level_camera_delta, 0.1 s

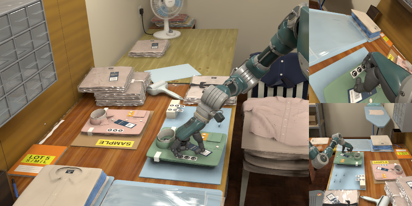R 68 748 1124, 2 100 -7, -98 0 -19, 27, tips 16 18 107, 16 76 108, 6 43 74, -10 40 66, -21 39 59. Base. Camera 796, -3 43 90, 100 7 0

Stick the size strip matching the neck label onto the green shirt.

R497499500507544501499t500500500i500501500m500500499r500500500l500500499 B500500500
